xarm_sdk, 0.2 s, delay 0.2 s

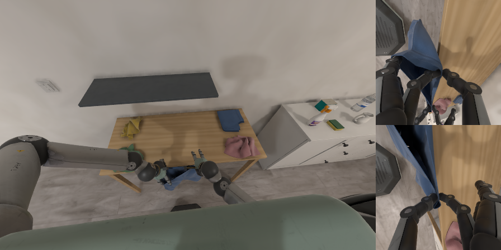R 395 -93 125, 43 11 -90, 90 -2 43, 0, tips 0 -10 146, 23 78 145, 0 6 148, -23 87 142. L 393 102 128, 35 -19 -92, 94 7 34, 0, tips 0 16 145, 23 -77 146, 0 -1 145, -23 -87 142. Base. Head -6 52. Camera 128 -7 878, 61 -6 -79, -10 -99 0
right.set_servo_cartesian([394.6, -93.0, 125.4, 154.4, -6.3, 91.6])
right.set_gripper_position(0)
right.move_thumb(0.0, -10.2, 146.1)
right.move_index(23.0, 78.0, 144.9)
right.move_middle(0.0, 6.1, 148.3)
right.move_ring(-23.0, 86.6, 141.6)
left.set_servo_cartesian([393.1, 102.3, 127.6, 159.7, 11.6, 89.8])
left.set_gripper_position(0)
left.move_thumb(0.0, 16.2, 144.5)
left.move_index(23.0, -77.0, 145.6)
left.move_middle(0.0, -0.6, 145.0)
left.move_ring(-23.0, -86.7, 141.6)
base.move(0.0, 0.0, 0.0)
head.move(-6.0, 52.0)

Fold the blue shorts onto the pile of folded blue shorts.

right.set_servo_cartesian([393.3, -93.3, 112.0, 155.9, -6.0, 91.5])
right.move_thumb(0.0, 18.2, 128.5)
right.move_index(23.0, 78.6, 144.8)
right.move_middle(0.0, -36.2, 117.7)
right.move_ring(-23.0, 88.7, 140.2)
left.set_servo_cartesian([390.3, 101.6, 114.4, 161.1, 11.5, 90.1])
left.move_thumb(0.0, -9.0, 131.9)
left.move_index(23.0, -78.0, 145.3)
left.move_middle(0.0, 31.5, 120.5)
left.move_ring(-23.0, -88.6, 140.0)
head.move(-5.9, 51.9)
